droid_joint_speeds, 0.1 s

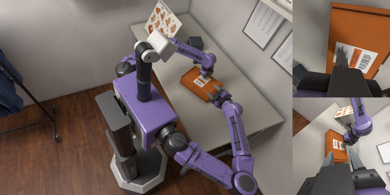R joints 88 71 94 126 -55 -33 -80, 478 -75 238, 33 85 -40, 60 13 79, 50. L joints 101 23 70 78 -67 -84 2, 628 105 95, 27 6 -96, -94 -20 -28, 0. Torso joints 699. Base. Camera -197 -418 1086, 30 48 -82, 86 -51 1

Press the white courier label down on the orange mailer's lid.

[0.01, 0.00, 0.00, 0.01, -0.01, 0.00, 0.01, 0.47, 0.03, 0.15, 0.04, 0.44, -0.10, -0.07, 0.33, 1.00, 0.000, 0.000, 0.000, 0.00]
